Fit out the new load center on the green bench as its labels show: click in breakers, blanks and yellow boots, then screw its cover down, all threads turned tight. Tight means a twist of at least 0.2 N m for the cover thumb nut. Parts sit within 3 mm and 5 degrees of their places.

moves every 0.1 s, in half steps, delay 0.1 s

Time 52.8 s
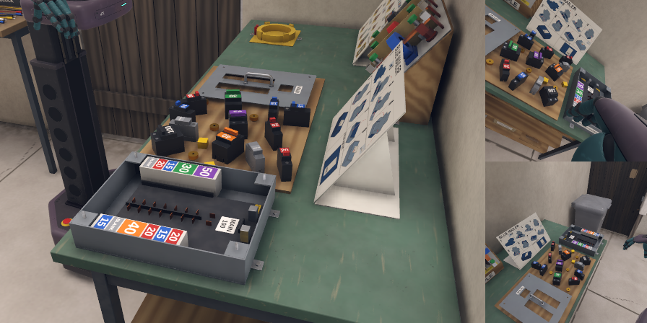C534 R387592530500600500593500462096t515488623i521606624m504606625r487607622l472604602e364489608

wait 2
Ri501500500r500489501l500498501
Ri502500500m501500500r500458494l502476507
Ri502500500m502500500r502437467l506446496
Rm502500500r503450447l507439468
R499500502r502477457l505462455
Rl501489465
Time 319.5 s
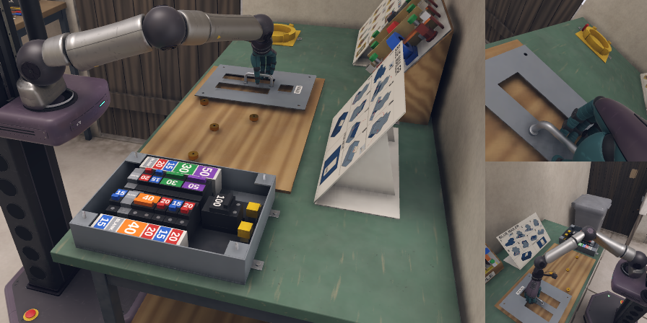C534 R518657602500600500515500599020t515529624i521563626m504565625r487564622l472567609e457586512

Rt500504500i500494500m500495500r500494500l500495500
Rt500504500i500494500m500495500r500494500l500495500
Rt500504500i500494500m500495500r500494500l500495500
Rt500505500i500494500m500495500r500494500l500495500
Rt500505500m500495500l500495500
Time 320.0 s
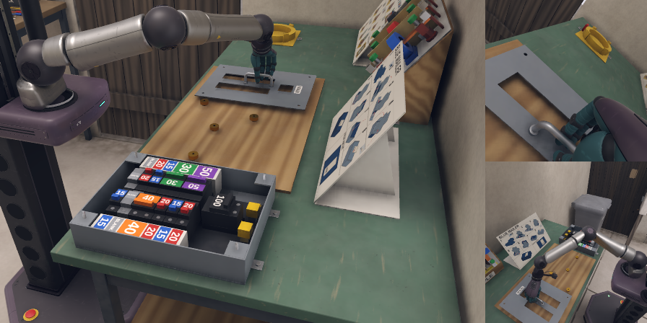C534 R518657602500600500515500599006t515535624i521554626m504557626r487555622l472559609e457586512

Rt500505500i500498499m500494500l500495500
Rt500505500
Rt500502500i500496499m500499500r500497500l500496500
Rt502519492i499486495m500496497r500495500l501495500
Rt505536479i497475488m500491494
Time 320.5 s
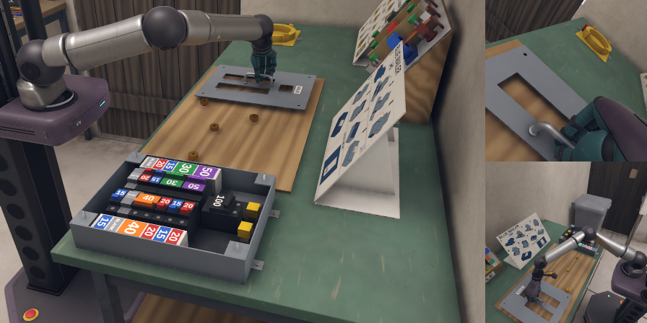C534 R518657602500600500515500599000t516541625i522554627m504551626r487550622l472552609e457586512

Rt508546466i496467481m501487492
R498492499t507544468m501490494l502496498
R497486501i495467481l502495498
R497476501t507541470
R497466501500500500500l503495498
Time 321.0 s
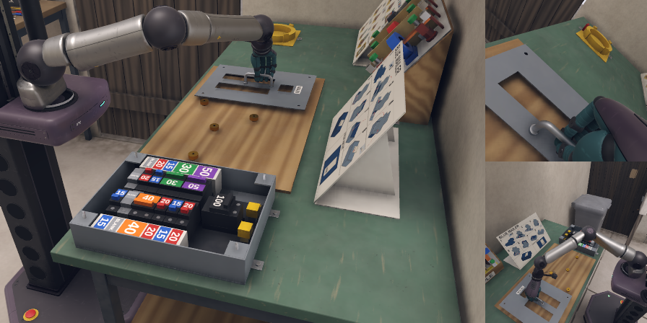C534 R518657602500600500514500599000t516545623i522552626m505543621r487547622l471551610e457586512

R498452499i495465480
R496442498
R496426498
R498422499
R498424499
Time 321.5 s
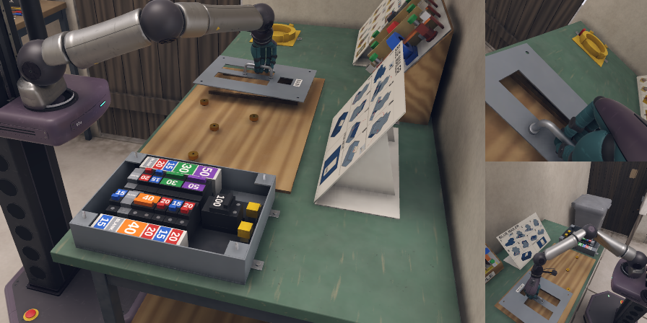C534 R518648602500600500514500599000t517545623i522553626m505543621r487547622l471550609e456582512

R498434499
R496444498i495465479l505496498
R496452498
R496464498
R497474497t506541471l504496498
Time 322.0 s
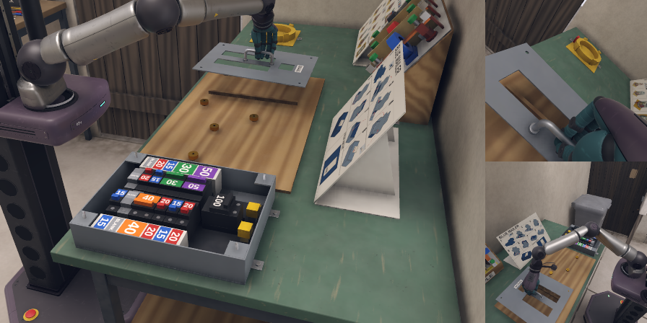C534 R518637603500600500514500599000t516545623i522552626m505543621r487547622l472551610e454577513

R497482497
hold
hold
hold
R497482492
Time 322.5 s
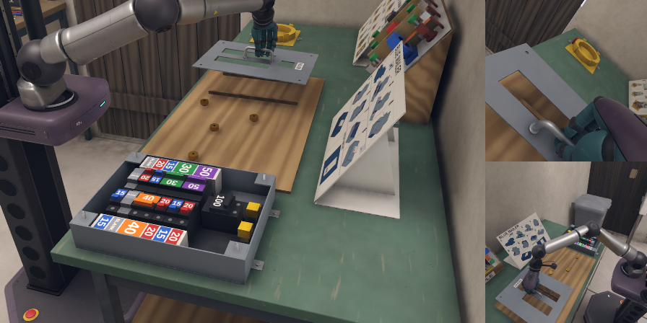C534 R518635602500600500514500599000t516545623i522552626m505543621r487547622l473551609e453576513

R496474483
R497470466e495498476
R496474450e494498464
R496480429t505540472e488496449
R496484411e481490439
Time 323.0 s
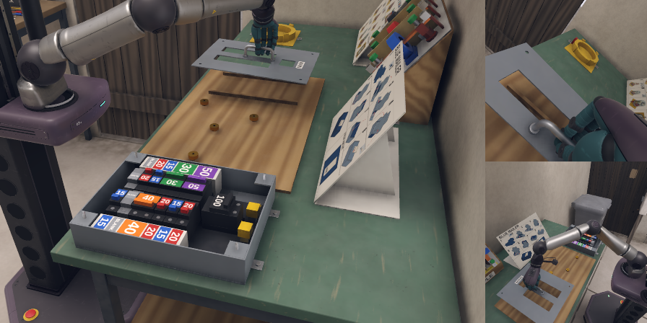C534 R518632596500600500514500599000t516545623i522552626m505543621r487547622l473551609e452575509

R493484392
R491488380
R488488373501498498500
R486490372
R485490371
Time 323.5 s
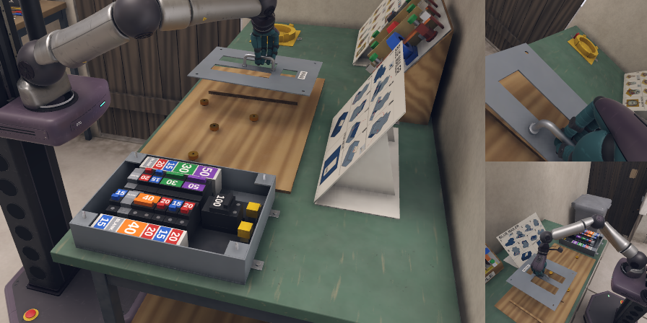C534 R517631573501600501514499599000t516545623i522552626m505543621r487547622l472551609e446573493

R482490372
R480490371e452504424
R477490372501500498500
R476492371
R472492374
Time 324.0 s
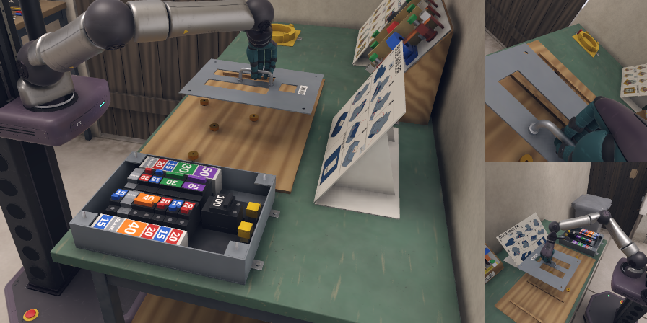C534 R513631545502600501514499599000t516545623i522552626m505543621r487547622l472551609e436572476

R470492375
R467492376
R465490375499500497500t505540473i495465479
R465490375e444510449
R462490377
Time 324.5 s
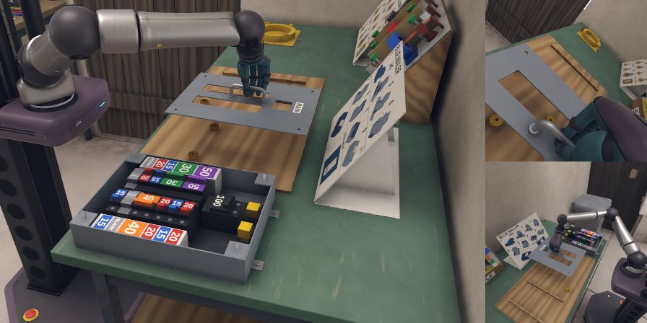C534 R507631519503600501514499599000t516545623i522552626m505543621r487547622l472551609e423573463

R460492378
R456494380
R456496380
R454496381501500498500
R451498382t505539474
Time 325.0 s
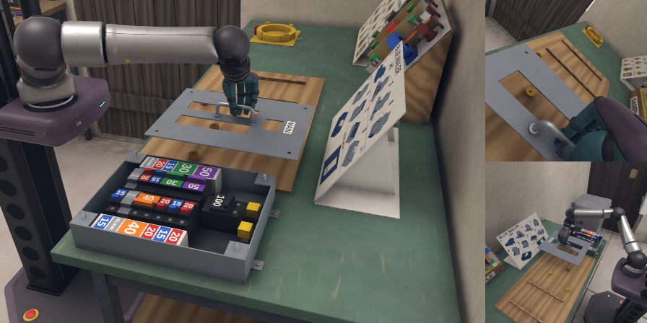C534 R498631492503600501514499599000t516545623i522552626m505543621r487547622l473551609e410575454

R448500383e450520469
R446502384
R444502384
R441504385
R439504386
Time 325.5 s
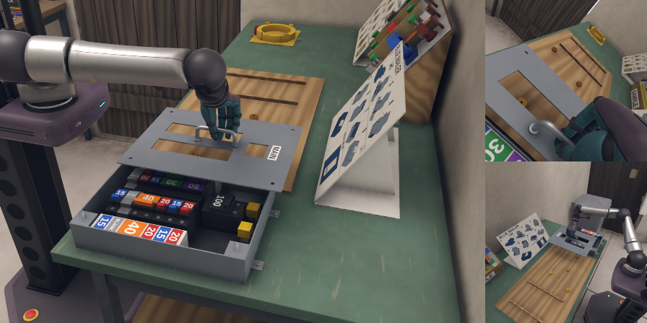C534 R487633467504600502514498599000t516545623i522552626m505543621r487547622l473551609e398578447

R439504390
R442502398500498500500
R446500409
R452500424e479520489
R461498439498500499500t505538475i495464478e482518490
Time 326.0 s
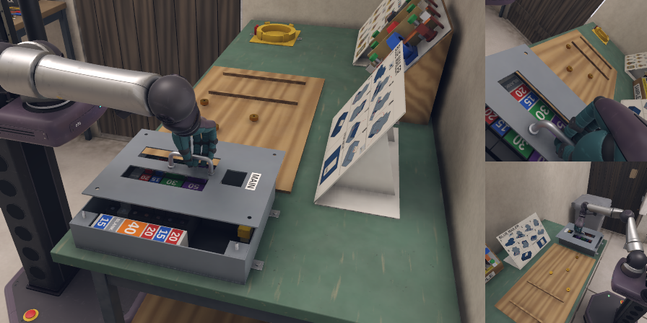C534 R475636444504600502513497599000t516545623i522552626m505543621r487547622l472551609e390581444

R472496459e488512493
R481492474e493504497
R490492489
hold
hold
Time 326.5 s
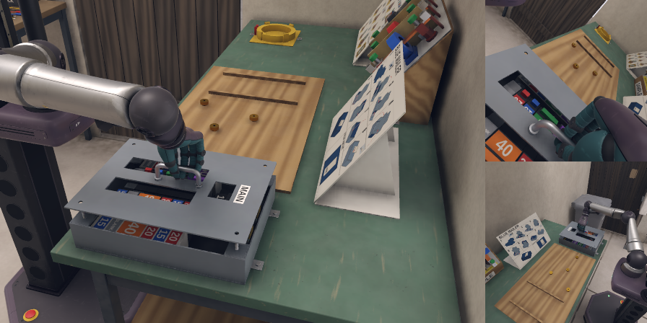C534 R470636436504600502513498599000t516545623i522552626m505543621r487547622l473551609e387584442

hold
hold
hold
R499490506
hold
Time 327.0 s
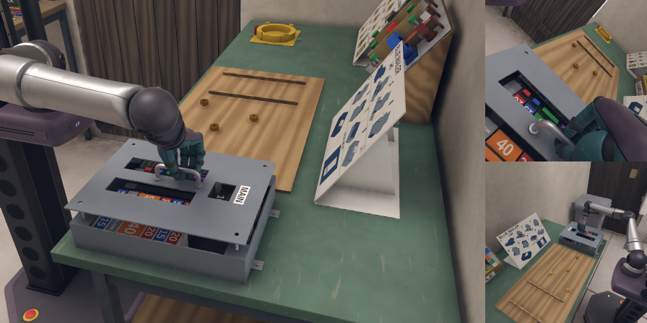C534 R470637436504600501513498599000t516545623i522552626m505543621r487547622l473551609e387584442

R499490506
hold
R498492504
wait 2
R497492503501500498500
hold
R497494503i495463477l504495497
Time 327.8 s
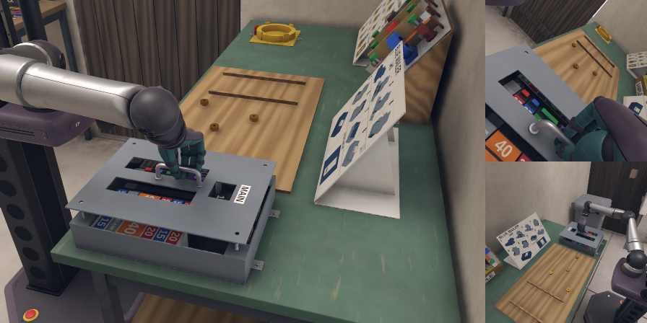C534 R471637437504600502513498599000t516545623i522552626m505543621r487547622l473551609e387584442

R498496504
R499500502
R499502502
R497502501l504497498
R497502503
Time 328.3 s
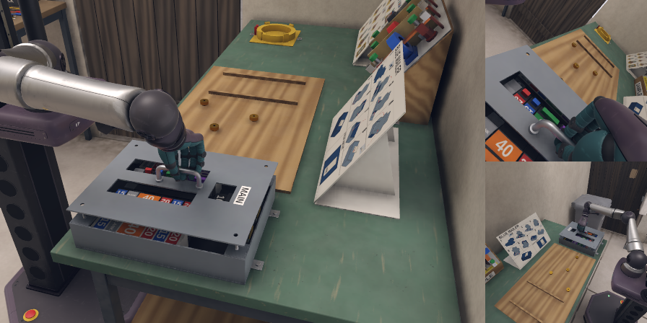C534 R471638437505600502513497599000t516545623i522552626m505543621r487547622l473550608e387585442

R497502503501500498500
R498500504l503497498
R498498504
hold
Rl502498499
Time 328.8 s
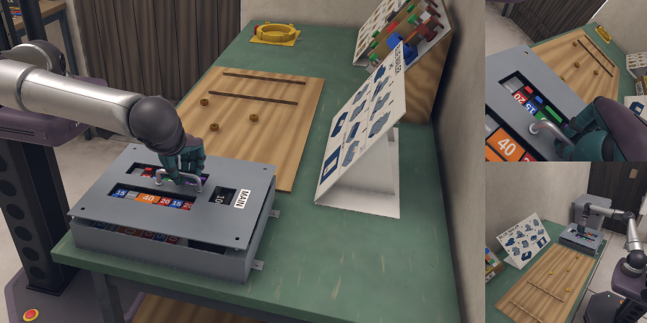C534 R470640437505600503513497599000t516545623i522552626m505543621r487547622l473551608e387586442

hold
hold
R499492502
R500494500499500502500
hold
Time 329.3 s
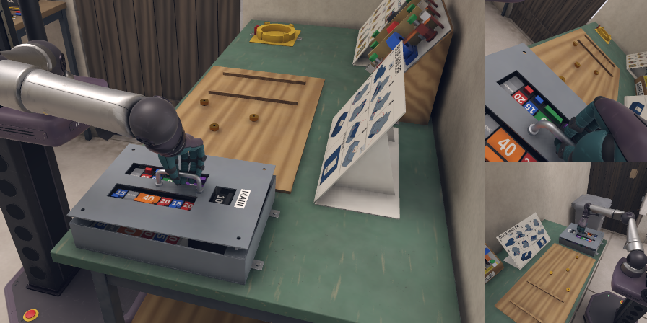C534 R470640437505600503513497599000t516545623i522552626m505543621r487547622l473552608e387586442

R497496501499502502500
Ri495462476
R497496503
R499498502
R499498502
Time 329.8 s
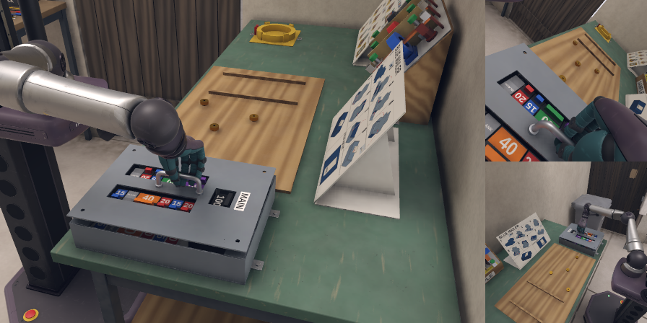C534 R470641437504600502514497599000t516545623i522552626m505543621r487547622l473552608e387586442

R499498502
R498498504
R498498504
R498498504
R497498503
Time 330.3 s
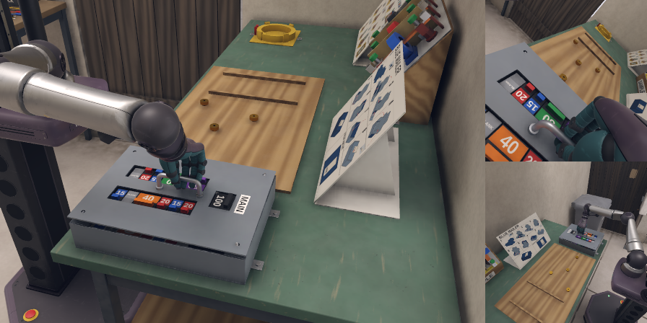C534 R471643437504600502514497599000t516545623i522552626m505543621r487547622l473552608e387587441

R497498503
R497498503
R499498502
R499498502
R499498502i495462475r501499499l501497499
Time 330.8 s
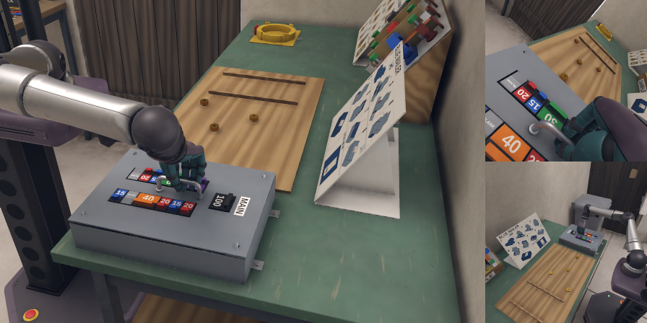C534 R470644437504600502514497599000t516545623i522552626m505543621r487547622l473552608e387588441

R498498504
R498498504
R498498504
R499498502
R499502502
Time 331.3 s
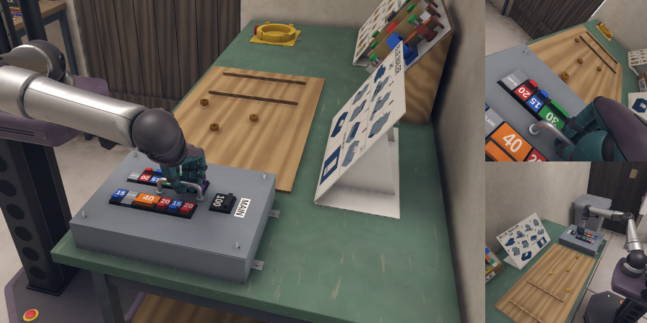C534 R470646437504600502514497599000t516544623i522551626m505543621r488546621l472551608e387588441

R497504501i495463476r499501500l502497499
hold
R499492502
hold
hold
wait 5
